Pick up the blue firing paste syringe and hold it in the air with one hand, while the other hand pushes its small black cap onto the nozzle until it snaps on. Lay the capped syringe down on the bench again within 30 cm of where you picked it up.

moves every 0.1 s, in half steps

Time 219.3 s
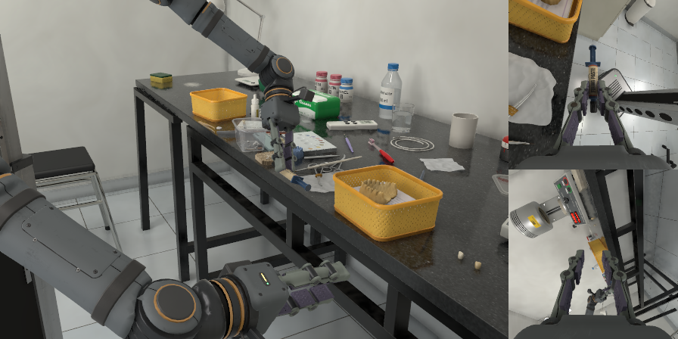C521 R526589384579520557461590522032e416531371 L520592504507574433423462449016e455497532

L483514599509506469500
L485516589508508470500
L490518579508508470500
L493520569509508471500
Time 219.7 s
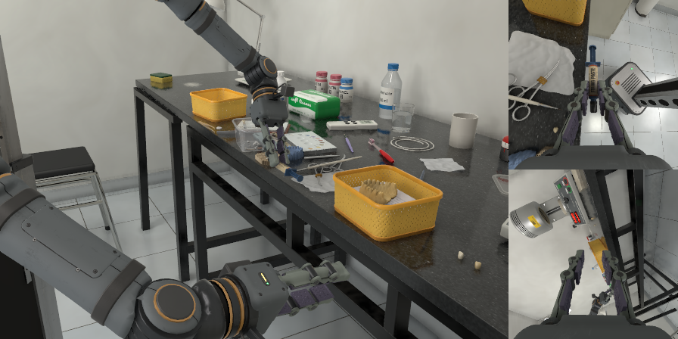C521 R526589384579520557461590522032e417531371 L518595521518575436415480452016e454495533

L497522557509506471500
L499522547507506473500
L501524536507506475500
L502524526506504481500
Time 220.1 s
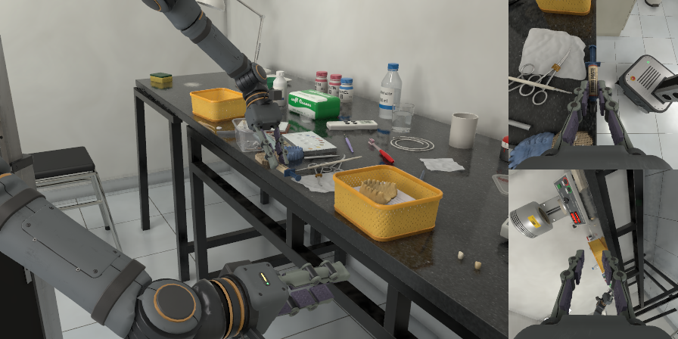C521 R526589384579521557461590522032e417531371 L518600530528573438411497455016e455500530

L503524515505502489500
L505520506
L503512500
hold
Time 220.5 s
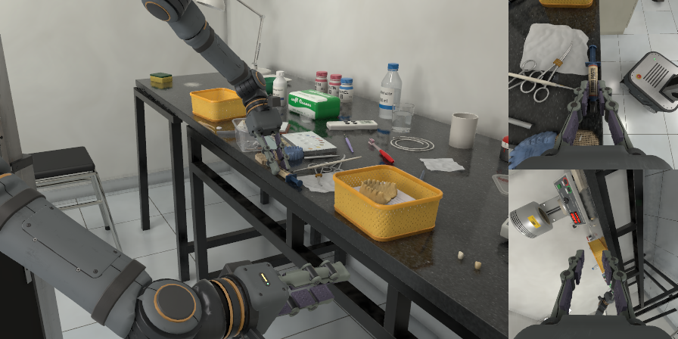C521 R526589384579521557461589522032e416531371 L519604531531573439411500455016e459505525

hold
hold
L497498500500500500515
hold
hold
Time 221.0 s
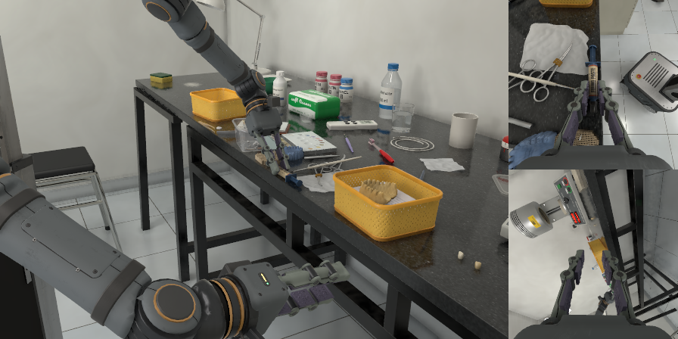C521 R526589384579520557461589522032e416531371 L519604531531573439411500455017e459505525

L498498497
hold
hold
L498492501
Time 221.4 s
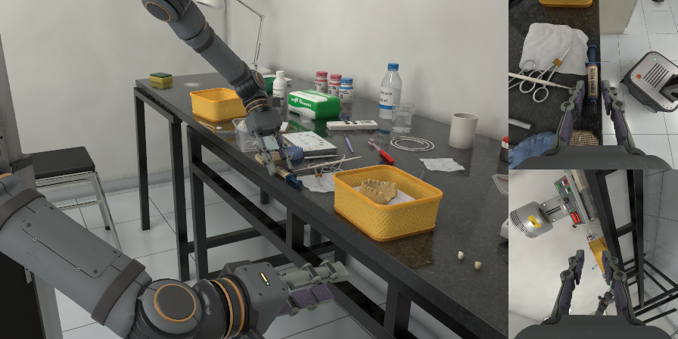C521 R526589384579520557461590522032e416531371 L519604531530573439411500455031e459505525

L499474506
L498452511
L501428519500500500503
L504416526500500500510
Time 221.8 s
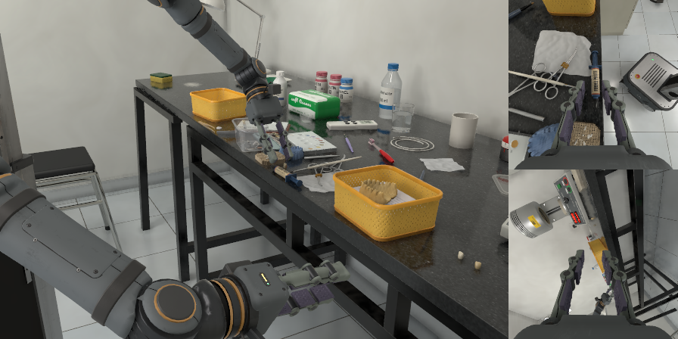C521 R526589384579520557461590522032e417531371 L519594534530574440411500455033e455498531

L511408536
L516414540
L514440529
hold
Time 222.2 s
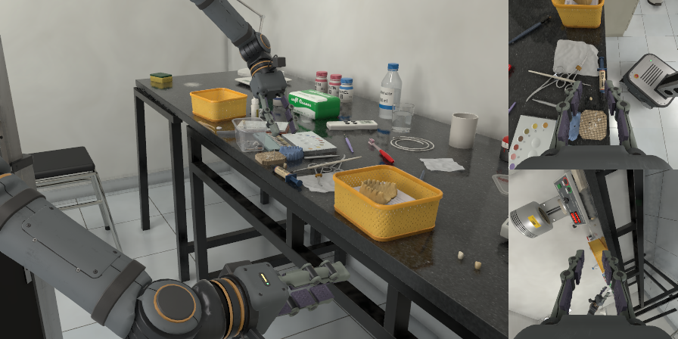C521 R526589384579520557461589522032e417531371 L522581540530574440411500455041e457484539

L500490503
hold
hold
hold
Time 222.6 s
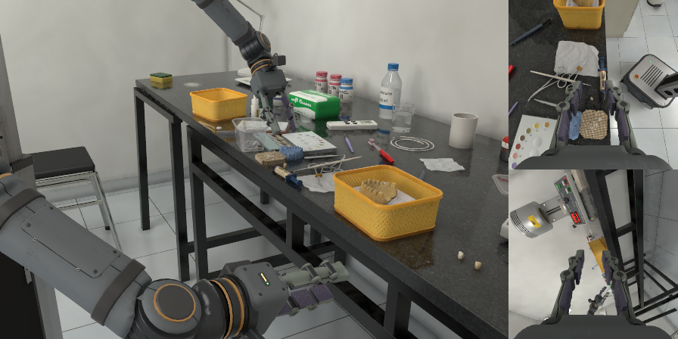C521 R525589384579520557461590522032e416531371 L522581540530573439411500455041e458483539

hold
hold
hold
hold
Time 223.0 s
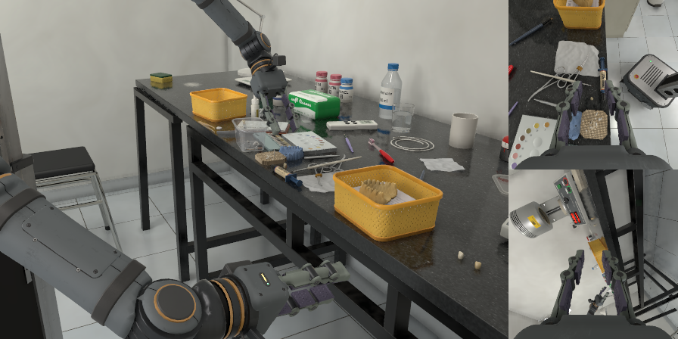C521 R526589384579521557461589522032e417531371 L522581540530573439411500455041e458483539

hold
hold
hold
hold
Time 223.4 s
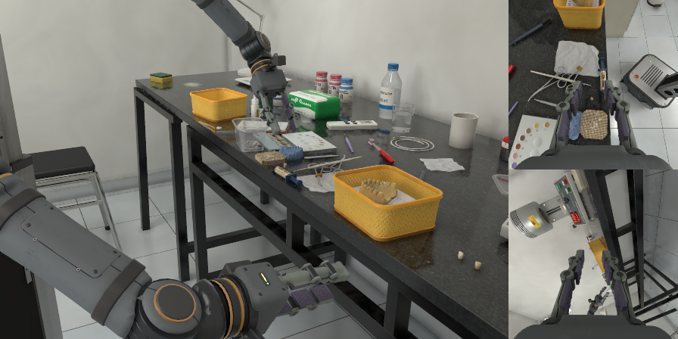C521 R526589384579520557461590522032e417531371 L522581540530573439411500455041e458483539

done
